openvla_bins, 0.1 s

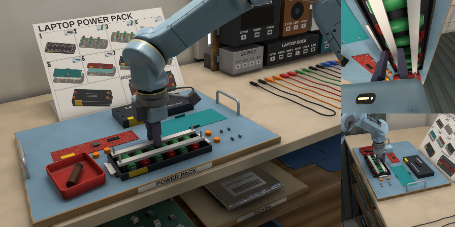R -32 57 751, 7 91 40, 45 33 -83, 23. Base. Camera 416, -6 -91 -42

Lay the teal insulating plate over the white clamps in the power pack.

128 124 126 128 128 128 81 128 128 128
